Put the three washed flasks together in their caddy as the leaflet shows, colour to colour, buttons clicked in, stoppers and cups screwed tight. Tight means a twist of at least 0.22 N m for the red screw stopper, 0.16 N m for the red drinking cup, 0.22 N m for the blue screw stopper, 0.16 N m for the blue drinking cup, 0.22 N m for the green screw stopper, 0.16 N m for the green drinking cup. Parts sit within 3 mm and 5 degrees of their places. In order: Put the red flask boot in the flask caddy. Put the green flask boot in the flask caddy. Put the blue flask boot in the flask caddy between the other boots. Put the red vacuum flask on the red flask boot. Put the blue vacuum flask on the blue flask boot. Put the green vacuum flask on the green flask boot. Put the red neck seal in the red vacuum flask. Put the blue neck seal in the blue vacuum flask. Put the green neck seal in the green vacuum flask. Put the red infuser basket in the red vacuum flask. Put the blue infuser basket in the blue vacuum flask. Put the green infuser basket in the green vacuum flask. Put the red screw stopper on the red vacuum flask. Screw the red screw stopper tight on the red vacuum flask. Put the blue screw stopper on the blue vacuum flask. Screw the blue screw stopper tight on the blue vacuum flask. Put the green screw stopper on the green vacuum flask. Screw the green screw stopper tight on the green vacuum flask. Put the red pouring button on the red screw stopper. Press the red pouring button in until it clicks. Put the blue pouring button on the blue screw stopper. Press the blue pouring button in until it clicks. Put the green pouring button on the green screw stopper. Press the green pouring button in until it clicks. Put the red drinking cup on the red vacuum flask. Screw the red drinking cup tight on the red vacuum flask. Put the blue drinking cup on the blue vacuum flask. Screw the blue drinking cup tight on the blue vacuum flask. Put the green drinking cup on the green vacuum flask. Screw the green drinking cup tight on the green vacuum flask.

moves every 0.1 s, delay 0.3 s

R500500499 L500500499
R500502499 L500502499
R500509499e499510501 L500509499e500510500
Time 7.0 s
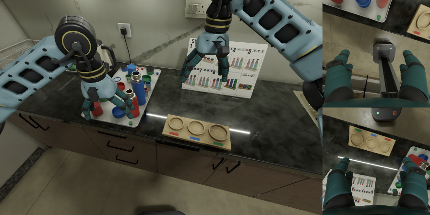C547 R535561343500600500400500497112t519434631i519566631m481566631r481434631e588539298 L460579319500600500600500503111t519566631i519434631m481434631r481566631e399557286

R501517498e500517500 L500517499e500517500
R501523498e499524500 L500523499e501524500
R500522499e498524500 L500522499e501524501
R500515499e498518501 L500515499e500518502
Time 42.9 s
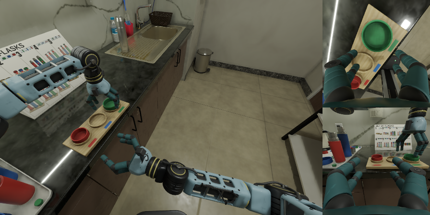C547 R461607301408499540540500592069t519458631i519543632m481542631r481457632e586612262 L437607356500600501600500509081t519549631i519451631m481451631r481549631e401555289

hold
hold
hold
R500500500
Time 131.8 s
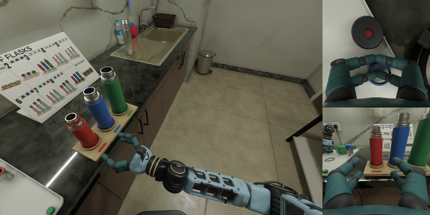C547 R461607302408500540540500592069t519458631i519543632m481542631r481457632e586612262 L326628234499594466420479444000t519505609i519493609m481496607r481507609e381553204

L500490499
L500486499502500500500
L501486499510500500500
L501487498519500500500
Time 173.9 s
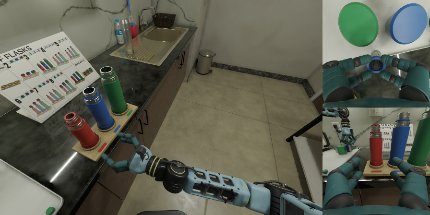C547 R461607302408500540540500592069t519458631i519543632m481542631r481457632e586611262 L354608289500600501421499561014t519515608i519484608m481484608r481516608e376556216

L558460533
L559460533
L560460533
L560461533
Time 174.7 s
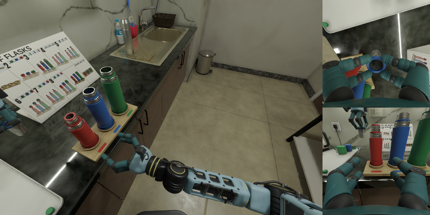C547 R461607302409500540540500591069t519458631i519543632m481542631r481457632e586612262 L391581312499600500420499560014t519515608i519484608m481484608r481516608e375549244

L561463533
L562468533e534469548
L560479532t500498498i500503499r500496498e536467540
L554489529501499499500e534472532
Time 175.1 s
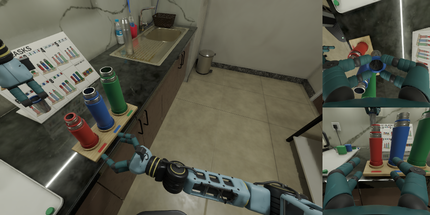C547 R461607301409500540540500591069t519458631i519543632m481542631r481457632e586612262 L412567324499600499420500560014t519515608i519484608m481484608r481516608e382539264

L541499521
L528505514
L514506507
hold
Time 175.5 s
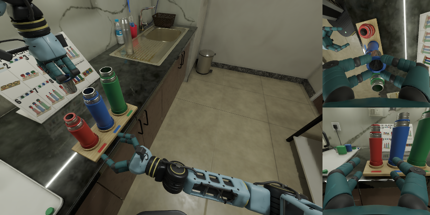C547 R461607301409500540540500591069t519458631i519543632m481542631r481457632e585612261 L434560336499600499420500559014t519515608i519484608m481484608r481515608e394529276

hold
hold
hold
hold
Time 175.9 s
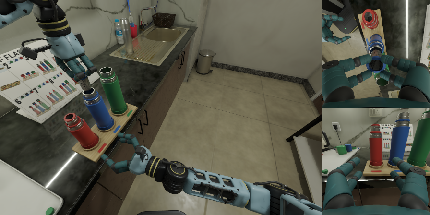C547 R461607301408500540540500592069t519458631i519543632m481542631r481457632e586612261 L438562338500600499419500559014t519515608i519484608m481484608r481515608e396529279

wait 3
L501503498
L501508497
L501517497501501500500
L500524498
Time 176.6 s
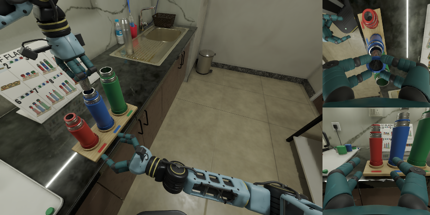C547 R461607301408500540540500592069t519458631i519543632m481542631r481457632e586612262 L437562338500600500420500559014t519515608i519484608m481484608r481515608e396530278

L500529499
L500529499
L501521499
L501512499
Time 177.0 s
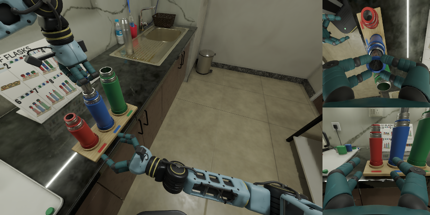C547 R461607301408500540540500592069t519458631i519543632m481542631r481457632e586612262 L437568338500600500420500560014t519515608i519484608m481484608r481515608e394533278

L501505499
hold
hold
L501500499
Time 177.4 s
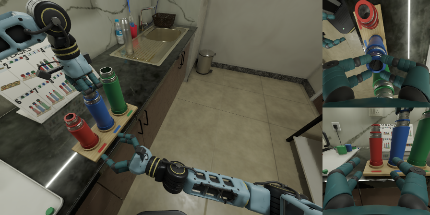C547 R461607301408500540540500592069t519458631i519543632m481542631r481457632e586612262 L437576338500600500420500560014t519515608i519484608m481484608r481515608e393535277

hold
Lt500498500m500504499
Lt500502501i500500501m500500501r500501500
Lt500508503i500493503m500493503r500508503
Lt500513504i500488504m500488504r500512504
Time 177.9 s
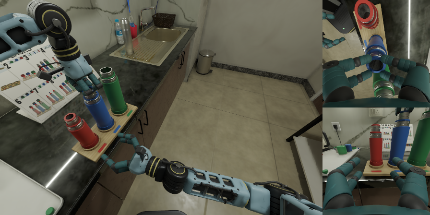C547 R461607301408500540540500592069t519458631i519543632m481542631r481457632e586612262 L437576338500600500420500560014t519515608i519484608m481484608r481515608e393535277

Lt500512504i500486504m500487504r500513504
Lt500507502i500487504m500487504r500508502
L501501499i500488504r500504501
Li500489504
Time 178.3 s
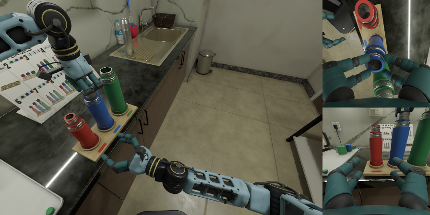C547 R461607301408500540540500592069t519458631i519543632m481542631r481457632e586612262 L437575338500600500420500560031t519526612i519478609m481476611r481525612e393535278

Li500492503m500497500
Li500499501m500500499
L501496498i500501499
L501490498
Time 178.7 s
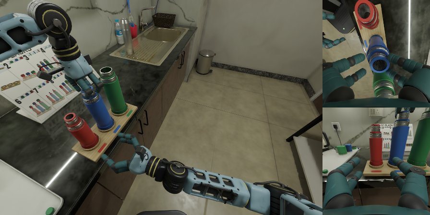C547 R461607301408500540540500592069t519458631i519543632m481542631r481457632e586612261 L438576338500600500420500560042t519528613i519470614m481471613r481528613e393535277

L499483498
L493480494
L484482487
L469490477
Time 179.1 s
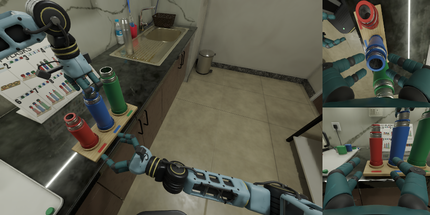C547 R461607301408500540540500592069t519458631i519543632m481542631r481457632e586612262 L437572338500600500420500560040t519528613i519472613m481472612r481528613e393534277

L454498468
L443506462
L438512459
L438517457499499501500
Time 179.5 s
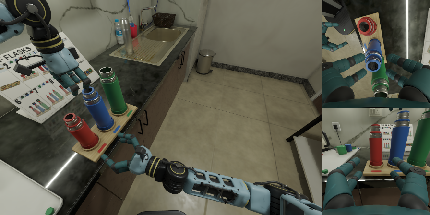C547 R461607301408500540540500592069t519458631i519543632m481542631r481457632e586612262 L425569329500600501420500560040t519528613i519472613m481472612r481528613e386535269

L438521457
L439522456
L440523455
L440522454499499501500
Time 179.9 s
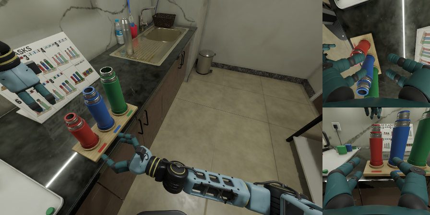C547 R461607301408500540540500592069t519458631i519543632m481542631r481457632e586612262 L403576315500600501420499559040t519528613i519472613m481472612r481528613e376545250

L441523453e501528447
L441523453
L442524453e508517453
L442524453e510502455
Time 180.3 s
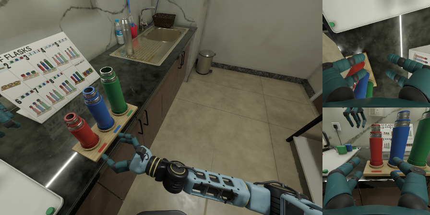C547 R461607302408500540540500592069t519458631i519543632m481542631r481457632e586611262 L381584299501600501419500559040t519528613i519472613m481472612r481528613e374554229

L441524453499499501500e511491458
L440524453e512491463
L440524454
L441526455
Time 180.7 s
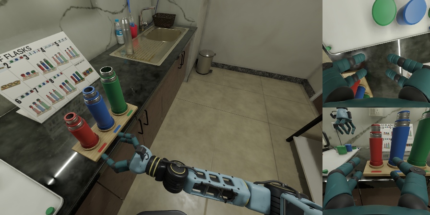C547 R461607302408500540540500592069t519458631i519543632m481542631r481457632e586611262 L360593283501600501419501558040t519528613i519472613m481472612r481528613e377557212

L442527455
L447528459e504502492
L454528464e501504498
L468526475
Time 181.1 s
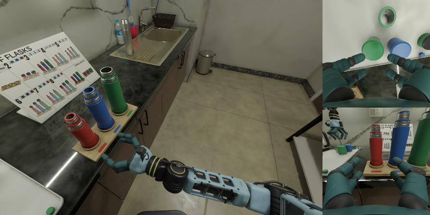C547 R461607302408500540540500592069t519458631i519543632m481542631r481457632e586612262 L339603267502600501419501558040t519528613i519472613m481472612r481528613e381556204

L482522485
L493514493
hold
hold
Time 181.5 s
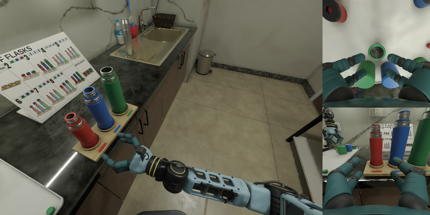C547 R461607302408500540540500592069t519458631i519543632m481542631r481457632e586612262 L328612259501600500419501558040t519528613i519472613m481472612r481528613e381557204

hold
L501507498500499501500
L501514497
L501516497
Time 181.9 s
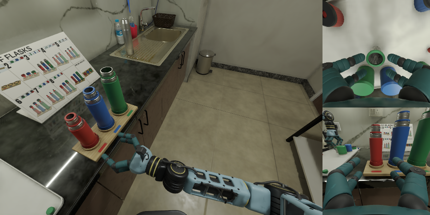C547 R461607302408500540540500592069t519458631i519543632m481542631r481457632e586612262 L327613258500600500419500558040t519528613i519472613m481472612r481528613e381557204

L501513498
L501507499
hold
hold
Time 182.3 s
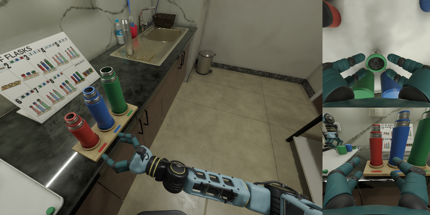C547 R461607302408500540540500592069t519458631i519543632m481542631r481457632e586612262 L327618258500600500418500557040t519528613i519472613m481472612r481528613e381558203

hold
Lt500497497i500503497m500503497r500497497
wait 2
Lt500496498i500503498m500504498r500497498
Lt500496499i500504499m500504499r500496499
Lt500495500i500504500m500505500
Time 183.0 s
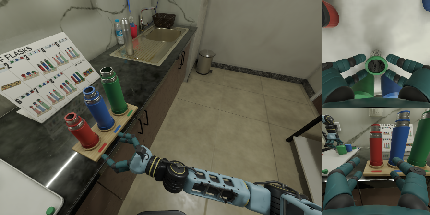C547 R461607302408500540540500592069t519458631i519543632m481542631r481457632e586612262 L327619258500600500418500557035t519526610i519474610m481475610r481526610e381558203

Lt500495500i500505500m500505500r500495500
Lt500500501i500505500m500499500r500495500
Lt500499499i500501499m500501499r500499499
Lt500498498i500503498m500504498r500497498
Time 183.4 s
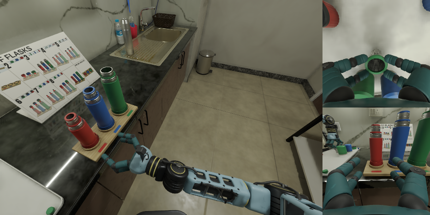C547 R461607302408500540540500592069t519458631i519543632m481542631r481457632e586612262 L327619258500600500418499557026t519521609i519478610m481479609r481522609e381558203

Li500503497m500506497
Lm500505498
L501498499
L500494499t500498499r500497499
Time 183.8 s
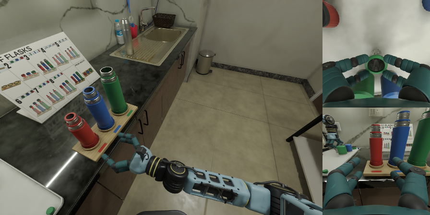C547 R461607302408500540540500592069t519458631i519543632m481542631r481457632e586612262 L327619258500600500418499557024t519520608i519480608m481480608r481520609e381558203

L500490500i500502500
L501488500
L502487500
L501486499e500500500
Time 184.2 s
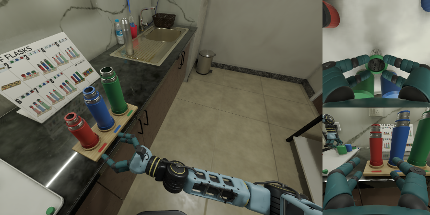C547 R461607302408500540540500592069t519458631i519543632m481542631r481457632e586612262 L327617258500600500418499557023t519520608i519481608m481481608r481520608e381557203

L501488499e500501500
Li500503499e499502502
hold
hold
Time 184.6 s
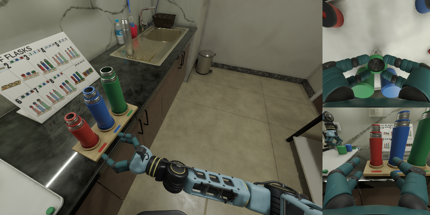C547 R461607302408500540540500592069t519458631i519543632m481542631r481457632e586611262 L327612258499600500418499557022t519519608i519481608m481480608r481519608e381557203

hold
hold
L502489500
L503478502
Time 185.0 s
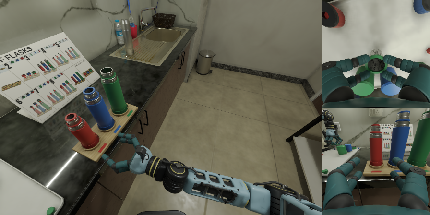C547 R461608302408500540540500592069t519458631i519543632m481542631r481457632e586612262 L327613258500600500418500557022t519519608i519481608m481481608r481519608e381558203

L507464509
L513455518e495496510
L523453530e492492515
L533456540e491490518
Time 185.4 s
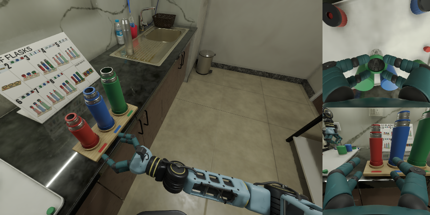C547 R461608302408500540540500592069t519458631i519543632m481542631r481457632e586612262 L328606259499600501418499557022t519519608i519481608m481481608r481519608e381556203

L544465546e493483520
L551474548
L556482547
L558486547
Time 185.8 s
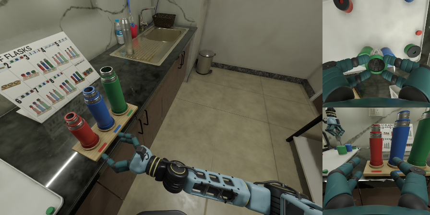C547 R461607302408500540540500592069t519458631i519543632m481542631r481457632e586612262 L338590272499600500418499557022t519519608i519481608m481481608r481519608e379552209

L559488546
L559488547500501499500
L559487547
L559486546
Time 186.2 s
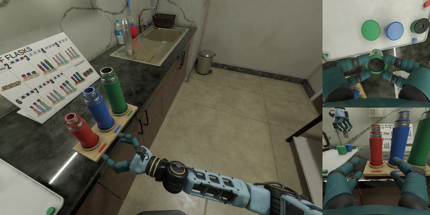C547 R461608302409500540540500591069t519458631i519543632m481542631r481457632e586612262 L360584291499600500418499557022t519519608i519481608m481481608r481519608e376551218

L559484546
L559481545
L558478544
L557475543
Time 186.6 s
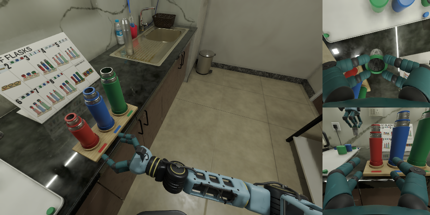C547 R461608302409500540540500591069t519458631i519543632m481542631r481457632e586612261 L378580306499600499418499558022t519519608i519481608m481481608r481519608e374550234

L557473542e519487558
L557470541501501499500e524478555
L555467539e529471551
L554466539e534468547
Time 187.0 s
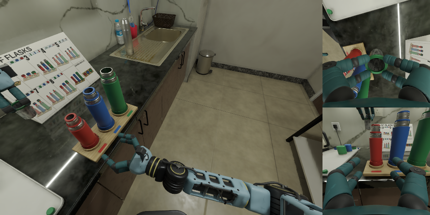C547 R461608301409500540540500591069t519458631i519543632m481542631r481457632e586611261 L401570324499600499419500558022t519519608i519481608m481481608r481519608e378548257

L555468540e540462542
L556472541e547458538
L557478543501500500500e554457534
L556484544e561464532
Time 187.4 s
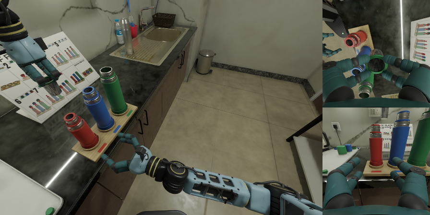C547 R461607301409500540540500591069t519458631i519543632m481542631r481457632e586612262 L421558339500600499419501559022t519519608i519481608m481481608r481519608e390536274

L552491542e562478531
L546498537
L534504528
L522507519
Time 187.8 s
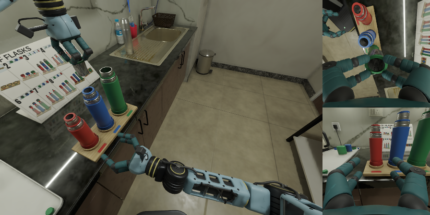C547 R461607301409500540540500591069t519458631i519543632m481542631r481457632e586612262 L440553355500600498419501559022t519519608i519481608m481481608r481519608e411523287

L511505509
hold
hold
hold
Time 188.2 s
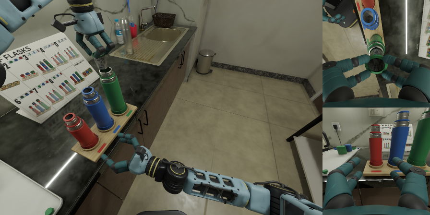C547 R461607301409500540540500591069t519458631i519543632m481542631r481457632e585612261 L447555361500600499419500559022t519519608i519481608m481481608r481519608e424524293

L500500499
hold
hold
hold
L499500498
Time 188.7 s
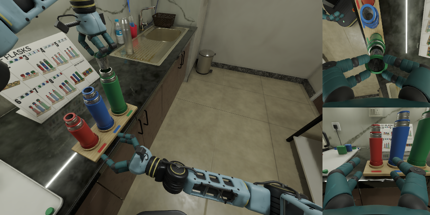C547 R461607301408500540540500592069t519458631i519543632m481542631r481457632e586612262 L448555362500600500419500559022t519519608i519481608m481481608r481519608e424524293

hold
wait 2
L501503498
L501508498
L500517498
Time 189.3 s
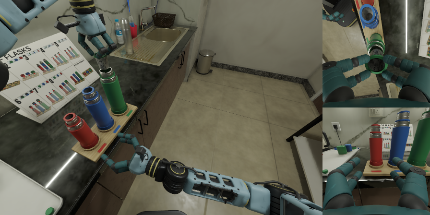C547 R461607301408500540540500592069t519458631i519543632m481542631r481457632e586612262 L447555361500600500419500559022t519519608i519481608m481481608r481519608e424524293

L500525498
L500530498
L500529498
L500521498
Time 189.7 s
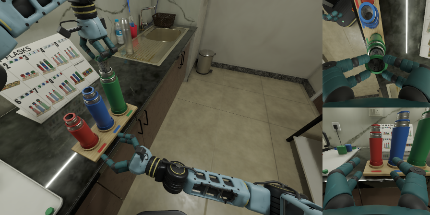C547 R461607301408500540540500592069t519458631i519543632m481542631r481457632e586612262 L448562361500600500419500559022t519519608i519481608m481481608r481519608e420526293

L500512498
hold
hold
hold
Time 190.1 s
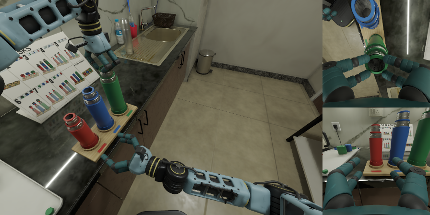C547 R461607301408500540540500592069t519458631i519543632m481542631r481457632e586612262 L447569361500600500419500559022t519519608i519481608m481481608r481519608e417529293

hold
Li500501499m500502499r500499499
Lt500501500i500500501m500501500r500500501
Lt500502500i500498500m500498500r500502500
L500500499t500504500i500496500m500496500r500504500
Lt500507503i500492503m500492503r500508503
Lt500506504i500491504m500491504r500508504
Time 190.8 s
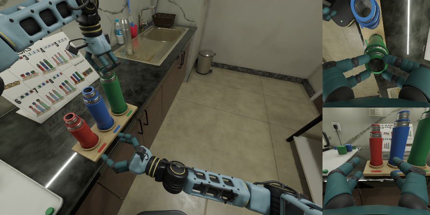C547 R461607301408500540540500592069t519458631i519543632m481542631r481457632e586612262 L447569361500600500419500559023t519520608i519481609m481481608r481520608e417530293

Li500494503m500494503r500505503
Lr500502502
Lm500499501
hold
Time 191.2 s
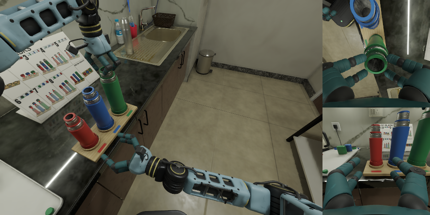C547 R461607301408500540540500592069t519458631i519543632m481542631r481457632e586612262 L447570361500600500419500559038t519527612i519473612m481473611r481527612e417530293

hold
L501499499
L501494499
L501488499
L499481497
L497476495
L495478492
L492486488
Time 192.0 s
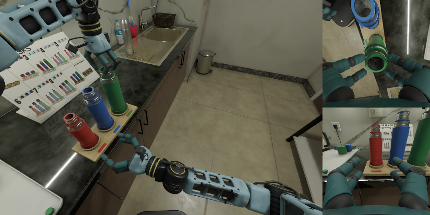C547 R461607301408500540540500592069t519458631i519543632m481542631r481457632e586612262 L447567361500600500419500559038t519527612i519473612m481472612r481528612e418528293

L492494489
L495498492
hold
hold
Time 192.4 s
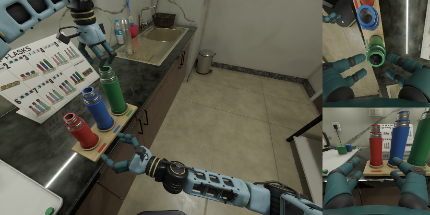C547 R461607301408500540540500592069t519458631i519543632m481542631r481457632e586612262 L445560358500600500419500559038t519527612i519473612m481472612r481528612e415526291

L501499499
hold
Lt500502502i500498502m500499502r500502502
Lt500511511i500490511m500490511r500510511
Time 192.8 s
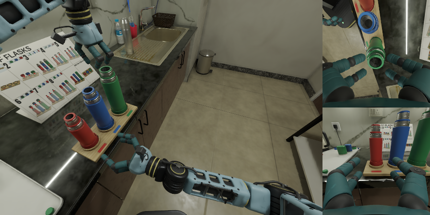C547 R461607301408500540540500592069t519458631i519543632m481542631r481457632e586611262 L444560358500600500419500559038t519527612i519473612m481472612r481528612e415526290

Lt500524518i500476519m500476518r500524518
Lt500531516i500467517m500467516r500533516
Lt500525509i500471510m500472510r500528510
hold
